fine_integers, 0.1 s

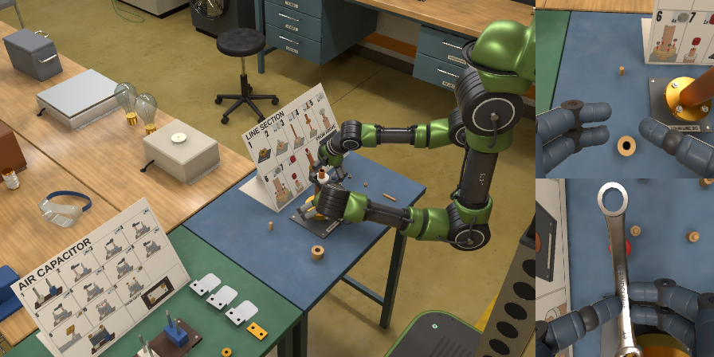R 587 52 942, -1 0 -100, -98 -18 1, 4, tips 0 -11 129, 12 11 131, -12 11 131. L 470 317 1086, 65 -5 -76, -9 -100 -1, 23, tips 0 21 129, 12 -20 131, -12 -20 130. Base. Camera -219 1215 2200, 52 -54 -66, -75 -66 -4
58689,5172,94220,24067,-20068,-88,421,0,-1062,12888,1151,1072,13075,-1152,1065,13093,47026,31745,108644,29248,-1383,10760,2340,0,2070,12904,1151,-1956,13066,-1152,-2005,13039,0,0,0

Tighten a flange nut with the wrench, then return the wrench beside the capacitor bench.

58251,5119,94239,23617,-20571,-83,0,0,547,11780,1152,-230,12275,-1152,-218,12298,47004,31742,108657,29246,-1381,10758,2336,0,2013,12895,1152,-1921,13051,-1151,-1957,13078,-3,-11,-1
